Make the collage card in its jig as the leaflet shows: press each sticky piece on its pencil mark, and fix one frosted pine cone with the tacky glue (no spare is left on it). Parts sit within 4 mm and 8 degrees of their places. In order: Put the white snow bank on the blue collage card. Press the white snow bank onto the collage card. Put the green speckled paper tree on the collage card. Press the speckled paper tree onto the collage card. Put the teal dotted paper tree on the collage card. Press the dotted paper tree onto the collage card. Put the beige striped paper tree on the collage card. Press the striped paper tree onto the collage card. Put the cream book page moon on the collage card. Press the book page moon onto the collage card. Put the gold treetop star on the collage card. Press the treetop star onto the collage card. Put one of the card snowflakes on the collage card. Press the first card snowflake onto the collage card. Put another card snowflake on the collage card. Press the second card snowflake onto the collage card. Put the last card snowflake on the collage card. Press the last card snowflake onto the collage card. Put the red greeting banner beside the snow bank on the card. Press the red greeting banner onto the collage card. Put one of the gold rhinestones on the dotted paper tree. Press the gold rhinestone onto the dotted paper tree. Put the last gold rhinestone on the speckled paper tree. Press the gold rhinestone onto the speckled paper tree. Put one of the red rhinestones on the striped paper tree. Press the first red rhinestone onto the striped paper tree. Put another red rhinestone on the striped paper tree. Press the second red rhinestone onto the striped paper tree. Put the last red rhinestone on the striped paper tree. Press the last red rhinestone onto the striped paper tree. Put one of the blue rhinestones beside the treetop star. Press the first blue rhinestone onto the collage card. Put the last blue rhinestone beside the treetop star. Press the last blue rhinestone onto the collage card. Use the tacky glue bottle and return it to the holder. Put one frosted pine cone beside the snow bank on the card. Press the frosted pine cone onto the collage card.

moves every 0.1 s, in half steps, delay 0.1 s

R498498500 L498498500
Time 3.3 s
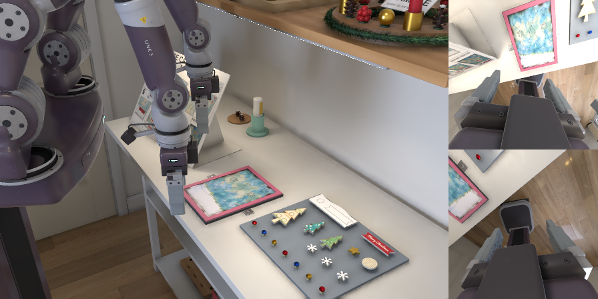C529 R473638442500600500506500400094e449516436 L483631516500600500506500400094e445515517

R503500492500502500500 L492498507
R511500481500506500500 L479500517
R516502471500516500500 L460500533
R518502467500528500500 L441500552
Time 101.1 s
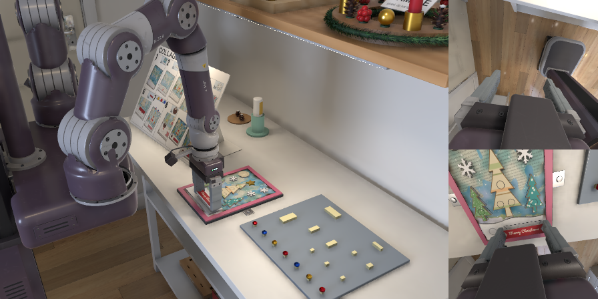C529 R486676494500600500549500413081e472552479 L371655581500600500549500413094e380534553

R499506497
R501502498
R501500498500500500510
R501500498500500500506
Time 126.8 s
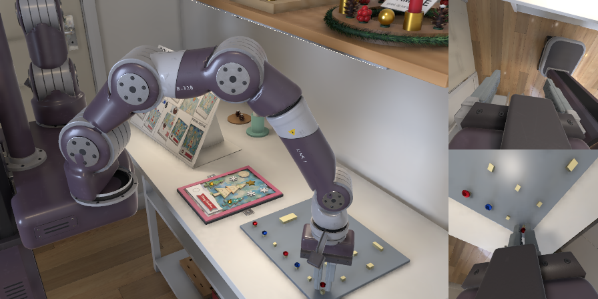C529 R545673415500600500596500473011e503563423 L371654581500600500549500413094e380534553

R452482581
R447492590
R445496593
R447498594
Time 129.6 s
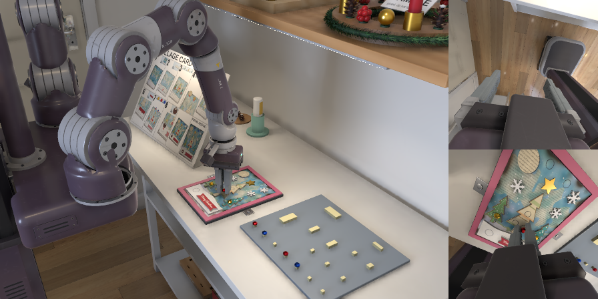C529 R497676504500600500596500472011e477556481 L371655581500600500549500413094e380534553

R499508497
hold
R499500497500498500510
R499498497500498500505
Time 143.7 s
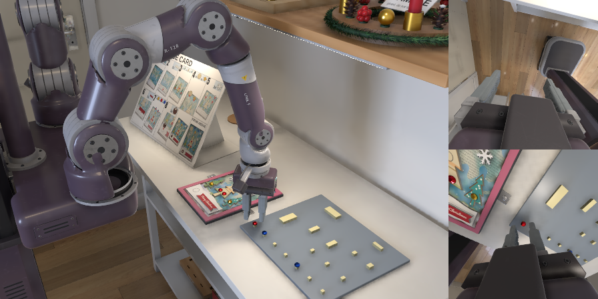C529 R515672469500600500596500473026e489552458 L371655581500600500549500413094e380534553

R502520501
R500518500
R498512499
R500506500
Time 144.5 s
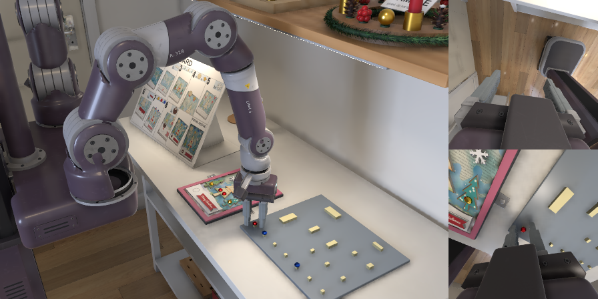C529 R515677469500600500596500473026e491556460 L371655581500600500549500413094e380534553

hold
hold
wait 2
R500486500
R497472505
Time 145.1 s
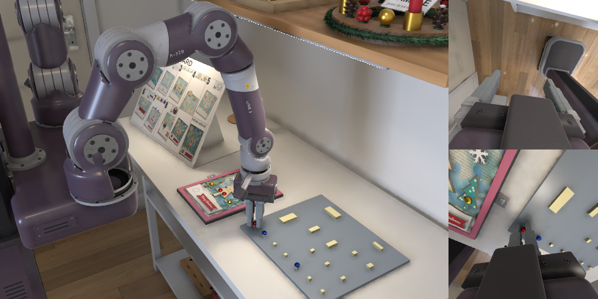C529 R515677469500600500596500473011e491556460 L371655581500600500549500413094e380534553

R489468533
R477474561
R472484583
R469492592502500501500
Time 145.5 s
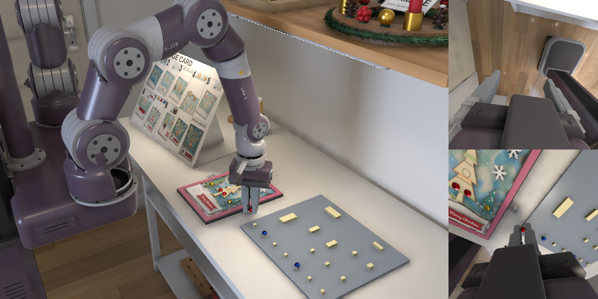C529 R512671478500600499596499473011e487552463 L371654581500600500549500413094e380534553

R466496598
R467500596
R470500591
R471502580
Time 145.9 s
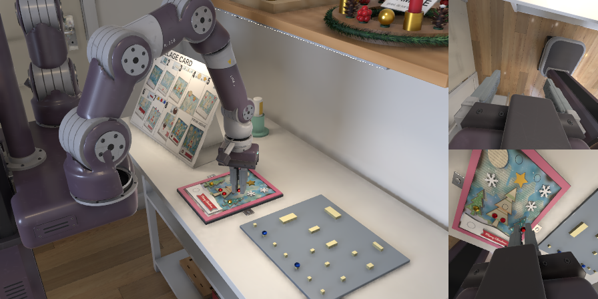C529 R507670496501600499596499473011e481553475 L371655581500600500549500413094e380534553

R479506557
R489510533
R493508512
hold
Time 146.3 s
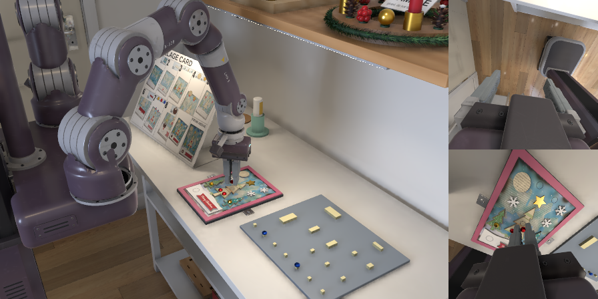C529 R503672509500600499596500473011e478556482 L371655581500600500549500413094e380534553

hold
hold
R501508498
R502518497
R500520496
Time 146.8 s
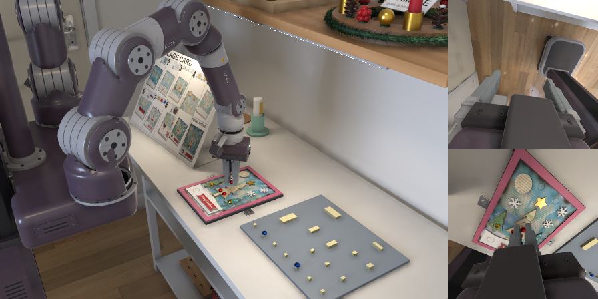C529 R502673510500600500596500473011e478557483 L371655581500600500549500413094e380534553

R499518497
R499512497
R501506498
R501502498
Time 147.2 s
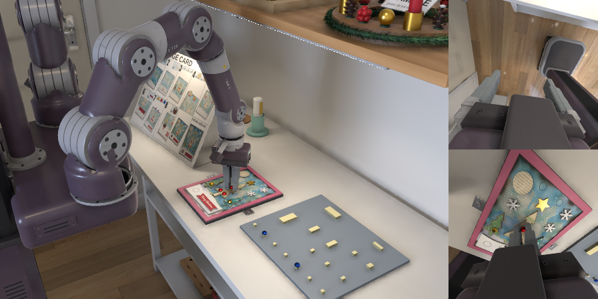C529 R502677509500600500596500473011e479560484 L371655581500600500549500413094e380534553

R501500498500500500510
R499500497500500500505
hold
R499498497
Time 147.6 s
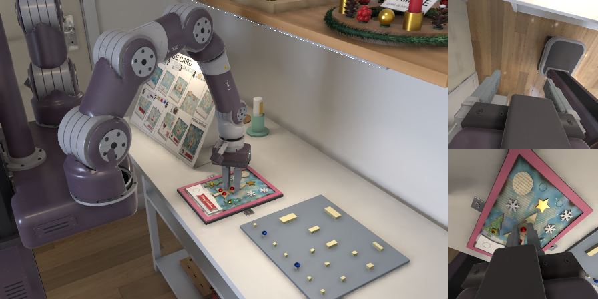C529 R503677510500600500596500473016e479561484 L371655581500600500549500413094e380534553

hold
R501490498
R499484497
R499486497
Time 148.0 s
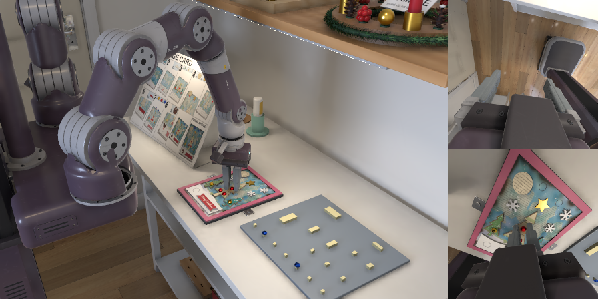C529 R503676510500600500596500473016e479560484 L371655581500600500549500413094e380534553

hold
hold
R501500498500500500484
hold
hold
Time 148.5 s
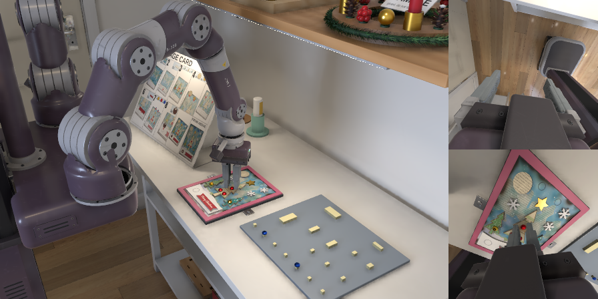C529 R503675509500600500596500473016e479559483 L371655581500600500549500413094e380534553

R499498497
hold
hold
hold
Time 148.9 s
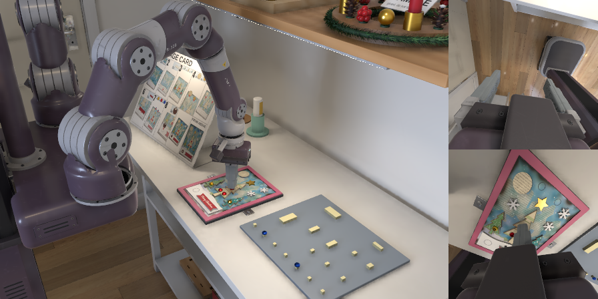C529 R503675509500600500596500473000e479559483 L371655581500600500549500413094e380534553

R499502497
R499506497
R499508497
R501506498
hold
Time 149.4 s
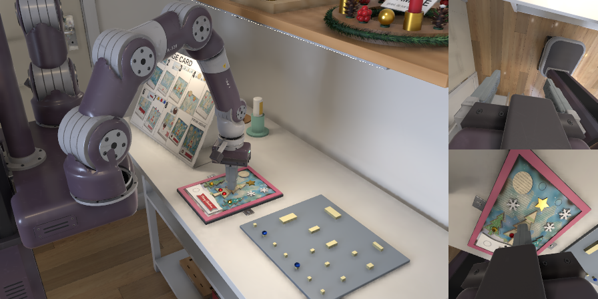C529 R503676509500600500596500473000e479560484 L371655581500600500549500413094e380534553

hold
hold
R500490496
R504478489500502500500
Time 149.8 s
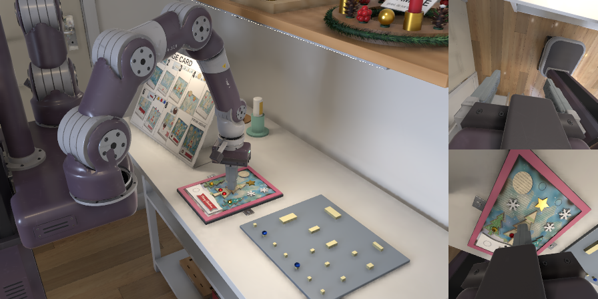C529 R503676509500600500596500473000e479560484 L371655581500600500549500413094e380534553

R520472461500506500500
R532476431500508500526
R541486411500512500500
R546494402500514500500
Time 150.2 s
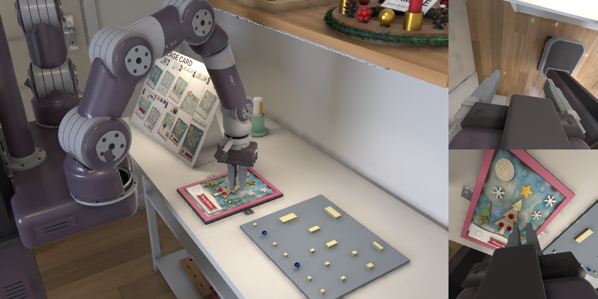C529 R507671500500600500595500469026e480555478 L371655581500600500549500413094e380534553

R548498398500514500500
R547500400500514500500
R547500400498516499500
R548500398498516499500
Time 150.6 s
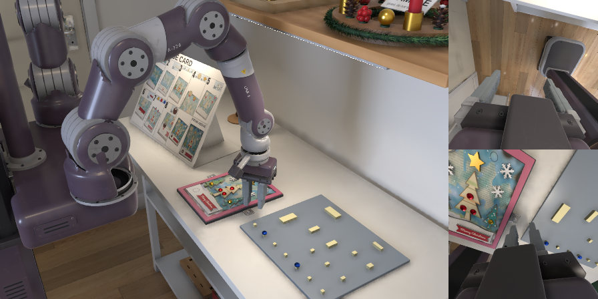C529 R517671479499600501591501458026e488553465 L371655581500600500549500413094e380534553

R546500397498516499500
R546500397498514499500
R548500398498514499500
R548500398498514499500
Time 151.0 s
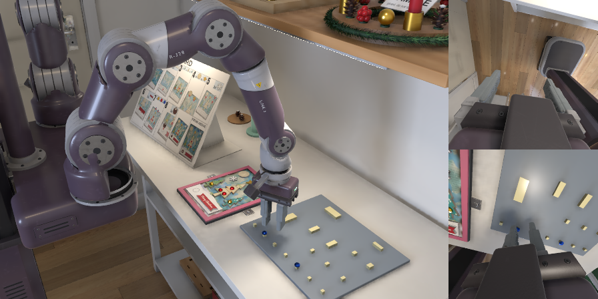C529 R526671458500600501586501449026e494553452 L371654581500600500549500413094e380534553

R545500404498512499500
R542500413498510499500
R531500433
R521500454
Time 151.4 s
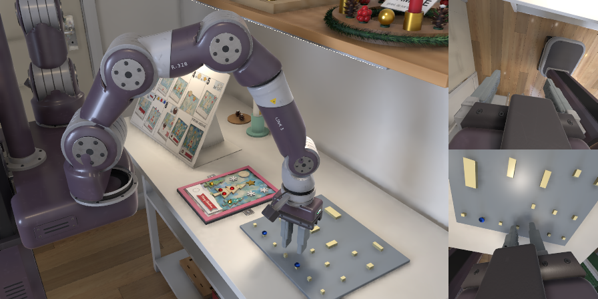C529 R535671439500600501581501442026e498556439 L371654581500600500549500413094e380534553

R511500476
hold
hold
hold
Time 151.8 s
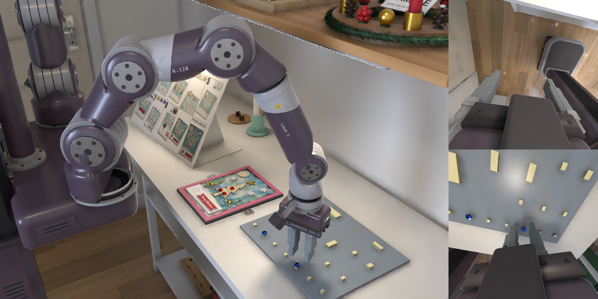C529 R537672434500600500581500442026e500557435 L371654581500600500549500413094e380534553

hold
hold
R499498502
hold
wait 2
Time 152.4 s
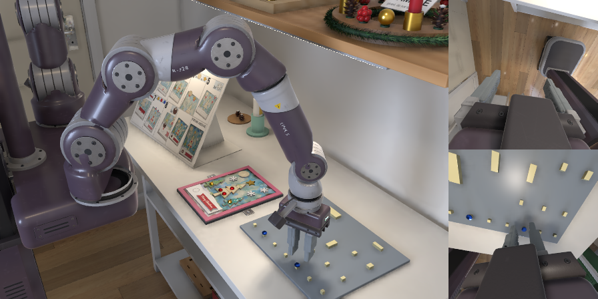C529 R537672435500600500581500442026e499557436 L371654581500600500549500413094e380534553

R497508498
R495518497
R497520496
R499518497
R498512499
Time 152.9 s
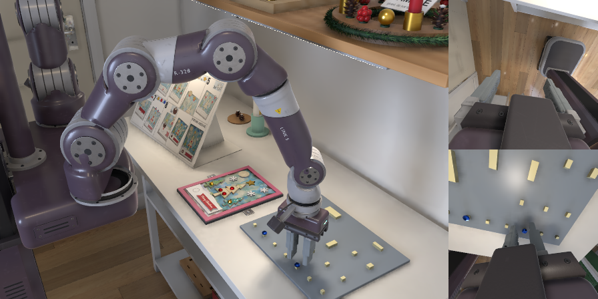C529 R537675434500600500581500442026e501559435 L371654581500600500549500413094e380534553

R498508499
hold
hold
R498498499498500499474
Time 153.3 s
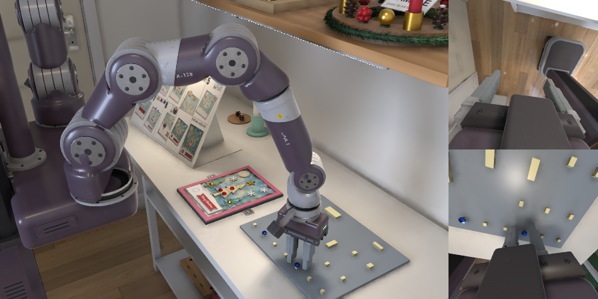C529 R537677434500600500581500442026e501560435 L371654581500600500549500413094e380534553

hold
R500498500500500500500
hold
hold
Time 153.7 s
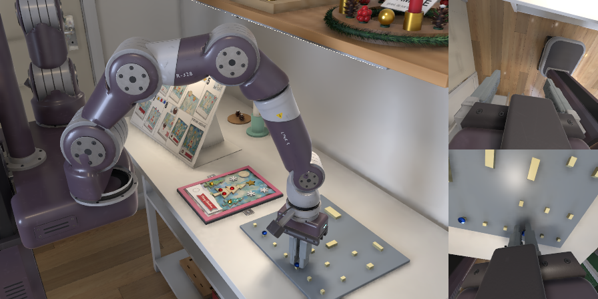C529 R537677434500600500581500442011e501560436 L371654581500600500549500413094e380534553

hold
R499484502
R498470512
R492468543
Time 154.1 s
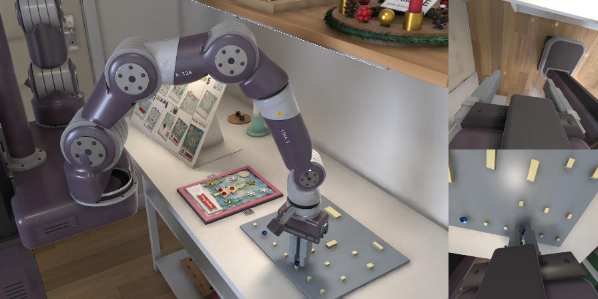C529 R537675435500600500581500442011e501560436 L371654581500600500549500413094e380534553

R486476575
R483486596
R481492607
R481498611
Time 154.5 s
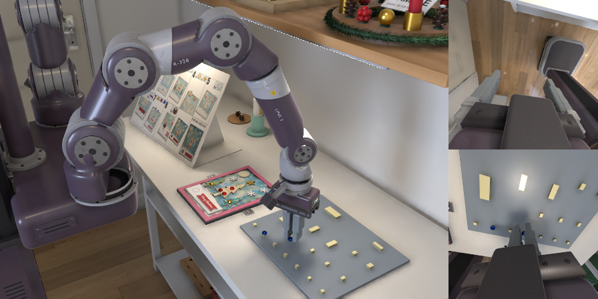C529 R534670451500600499581499442011e498555444 L371654581500600500549500413094e380534553

R479500610
R479500610
R479500610
R482500609
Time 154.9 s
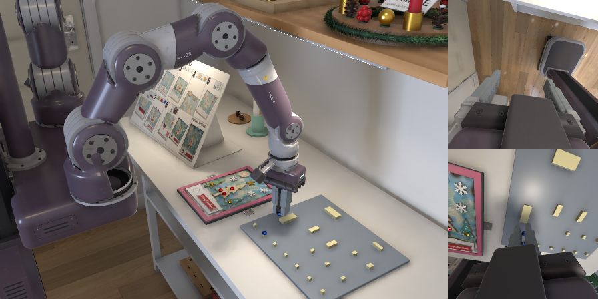C529 R531670475500600499581499442011e495556459 L371654581500600500549500413094e380534553

R482500609
R480500608
R480500608
R481502604
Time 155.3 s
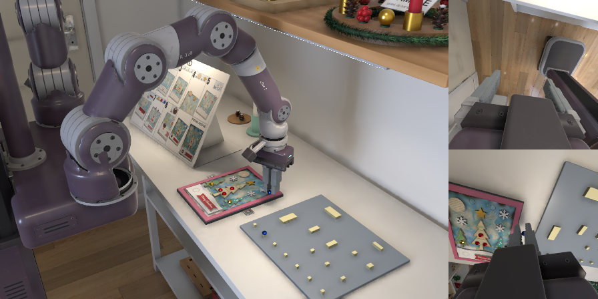C529 R528670498501600499581499442011e491560472 L371655581500600500549500413094e380534553

R483504596
R489510569
R492516539
R497510514
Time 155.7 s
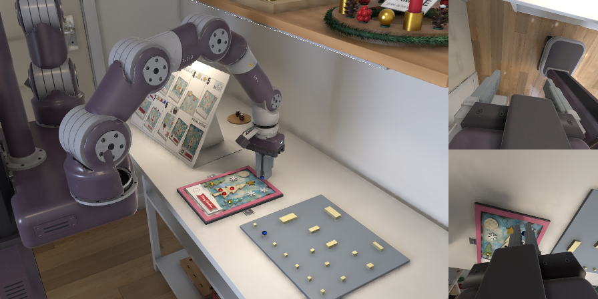C529 R525672515501600499581499442011e488566483 L371655581500600500549500413094e380534553

R499502502502500501500
hold
R499500497
hold
hold
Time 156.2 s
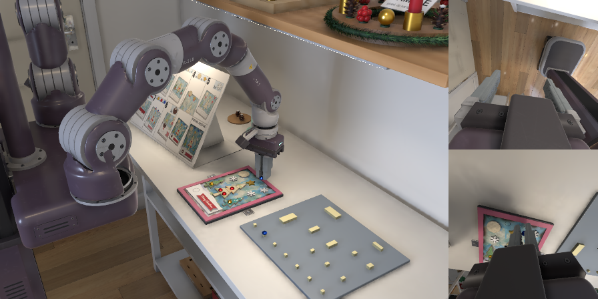C529 R525673517500600500581500442011e488567484 L371655581500600500549500413094e380534553

hold
R500498496
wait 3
R499508497
R500516496
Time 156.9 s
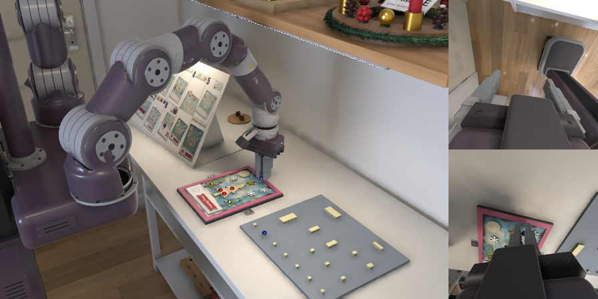C529 R525673516500600500581500442011e489567484 L371655581500600500549500413094e380534553

R501520494
R500516496
R499512497
R499506497
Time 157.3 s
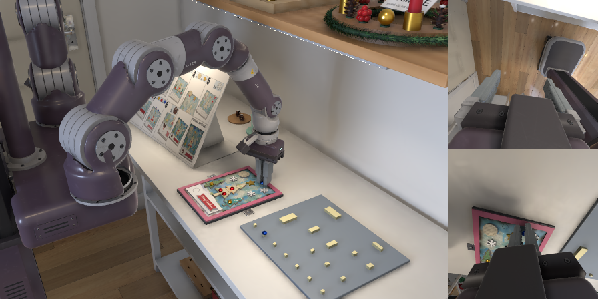C529 R525677516500600500581500442011e489570484 L371655581500600500549500413094e380534553

hold
R499500497500500500510
R499500497500500500504
R499498497
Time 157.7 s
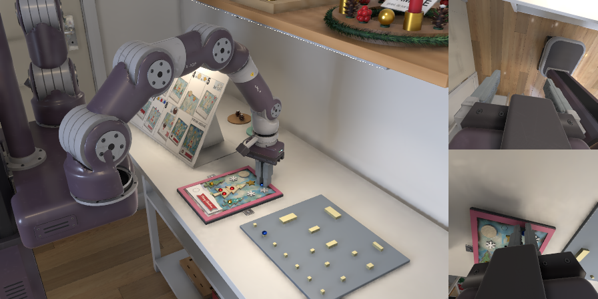C529 R525678516500600500581500442019e490571484 L371655581500600500549500413094e380534553

R499492497
R499486497
R499488497
R499494497
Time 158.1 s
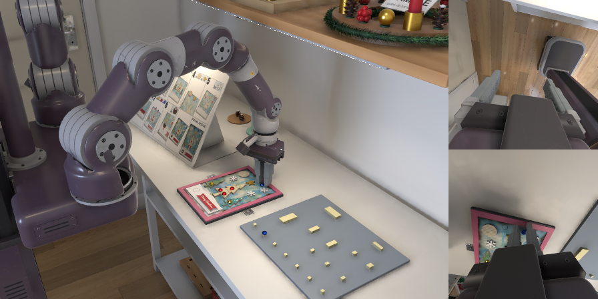C529 R525677516500600500581500442015e489570484 L371655581500600500549500413094e380534553

hold
R500498500500500500485
hold
R499498497
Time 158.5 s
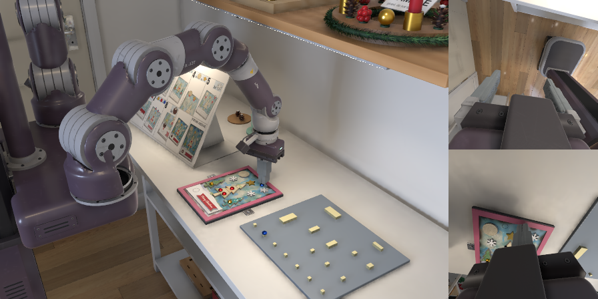C529 R525676516500600500581500442000e489570484 L371655581500600500549500413094e380534553

hold
R499500497
R499504497
R499506497
R499506497
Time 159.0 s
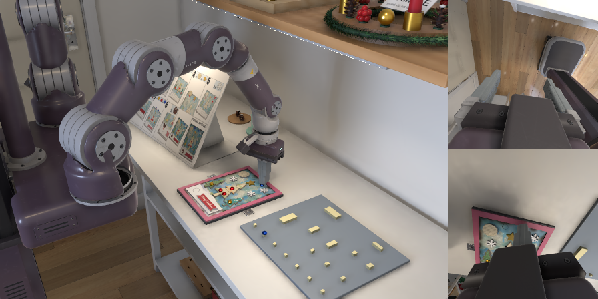C529 R525677516500600499581500442000e489570484 L371655581500600500549500413094e380534553

R499506497
hold
hold
R499492497502502501500
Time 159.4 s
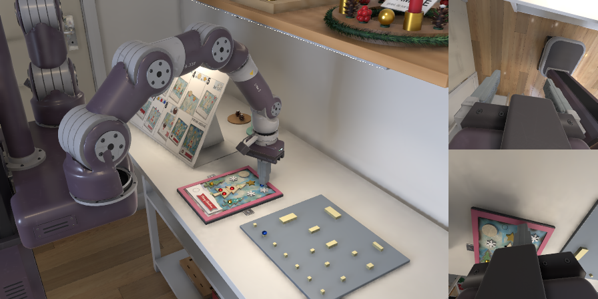C529 R525677516500600499581500442000e490570484 L371655581500600500549500413094e380534553

R499478490502506501500
R498468467501516498500
R498470442500526500526
R497480427500532500500
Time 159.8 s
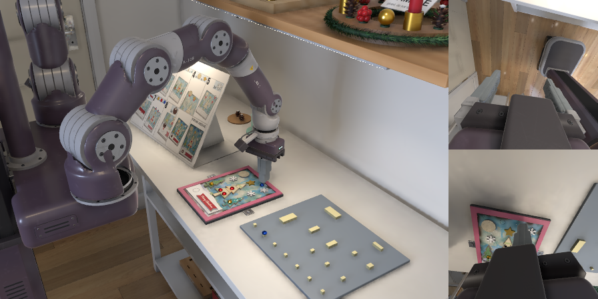C529 R525674513500600500578500437000e489566482 L371655581500600500549500413094e380534553

R498488426500534500500
R497494427499534502500
R498496430497534501500
R497498432498534499500
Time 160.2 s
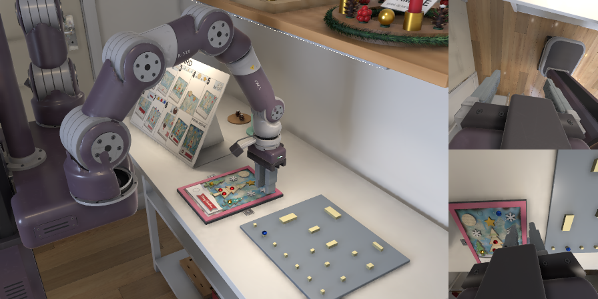C529 R524671498500600501561500420026e489559474 L371655581500600500549500413094e380534553

R497498432500536500500
R495500431499536502500
R496500429497534501500
R497498427498534499500
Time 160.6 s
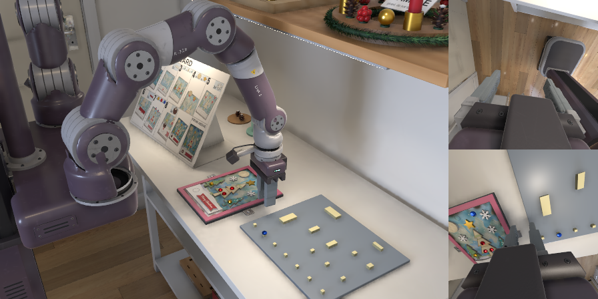C529 R523671483500600500535500406026e490556466 L371655581500600500549500413094e380534553

R497498425500534500500
R497500423500532500500
R499500424498528499500
R497502441497516501500
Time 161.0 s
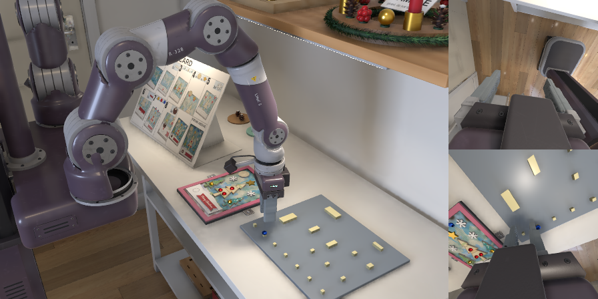C529 R523671467500600501512501401026e492553457 L371655581500600500549500413094e380534553

R497504461
R499502481
hold
hold
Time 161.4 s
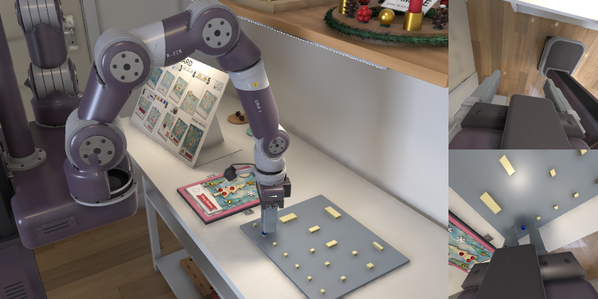C529 R522672460500600500507500400026e492553452 L371654581500600500549500413094e380534553

hold
hold
R500508500
R500518500
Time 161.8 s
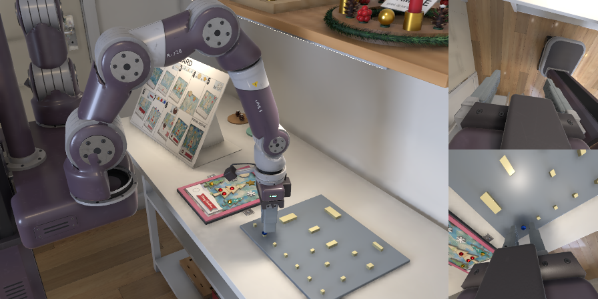C529 R522672460500600500507500400026e492553452 L371654581500600500549500413094e380534553

R501520498
R501518498
R498512499
R498506499
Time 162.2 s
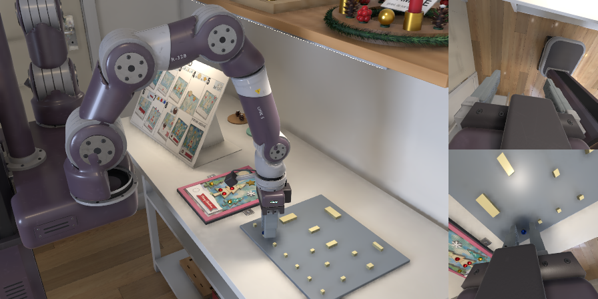C529 R523676460500600499507500400026e494556453 L371654581500600500549500413094e380534553

hold
R501502498
R501500498500500500474
hold
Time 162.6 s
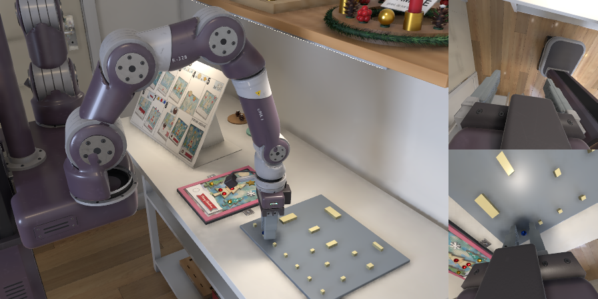C529 R523677460500600500507500400026e495557453 L371654581500600500549500413094e380534553

R498498499
hold
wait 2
R500486500
R501472507
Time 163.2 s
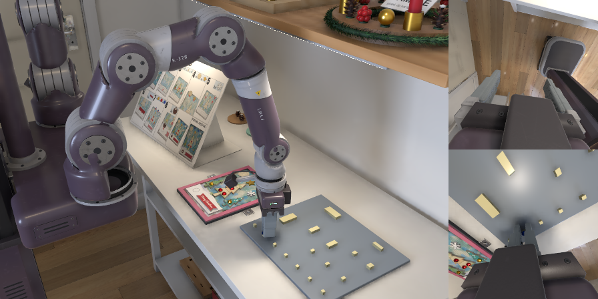C529 R523677460500600499507499400011e495557453 L371654581500600500549500413094e380534553

R498470536
R496476564
R495484587502500501500
R496492597
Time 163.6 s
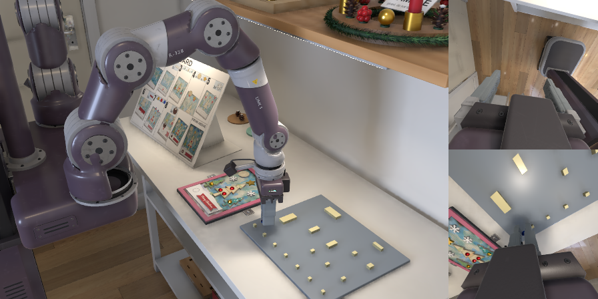C529 R523672465500600499507499400011e492553457 L371654581500600500549500413094e380534553

R498496602
R497498604
R497500604
R495500603
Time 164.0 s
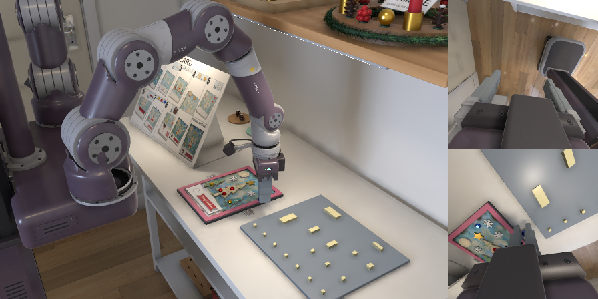C529 R522670488500600499507499400011e489556469 L371655581500600500549500413094e380534553

R495500603
R496500601
R496502597
R496506585
